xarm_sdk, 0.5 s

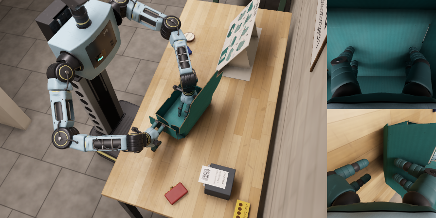R 494 -187 878, 8 65 -75, 10 75 66, 47, tips 19 -32 115, 19 32 116, -19 32 116, -19 -32 115. L 532 46 814, 0 0 -100, 12 99 0, 112, tips 19 66 131, 19 -66 131, -19 -66 132, -19 66 131. Base. Camera 931 -696 2119, -33 43 -84, 87 47 -10
right.set_servo_cartesian([493.7, -187.1, 878.2, 138.9, -0.3, 172.5])
right.set_gripper_position(360)
right.move_thumb(18.6, -31.8, 115.3)
right.move_index(18.6, 31.7, 115.7)
right.move_middle(-18.6, 31.9, 115.7)
right.move_ring(-18.6, -31.7, 115.3)
left.set_servo_cartesian([531.6, 46.4, 814.5, -180.0, 0.1, 172.8])
left.set_gripper_position(850)
left.move_thumb(18.9, 66.3, 131.0)
left.move_index(18.6, -65.9, 130.8)
left.move_middle(-18.6, -66.0, 131.6)
left.move_ring(-18.6, 65.7, 131.1)
base.move(0.0, 0.0, 0.0)

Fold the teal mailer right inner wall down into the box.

right.set_servo_cartesian([505.5, -102.3, 889.1, 141.3, -0.2, 172.4])
right.set_gripper_position(359)
right.move_thumb(18.6, -32.2, 115.3)
right.move_index(18.6, 31.8, 114.9)
right.move_middle(-18.6, 31.9, 115.0)
right.move_ring(-18.6, -31.8, 115.2)
left.set_servo_cartesian([530.5, 45.0, 805.5, -180.2, -0.3, 172.8])
left.move_thumb(19.4, 62.4, 132.4)
left.move_index(18.6, -66.0, 130.8)
left.move_middle(-18.6, -66.3, 130.9)
left.move_ring(-18.6, 58.9, 133.6)
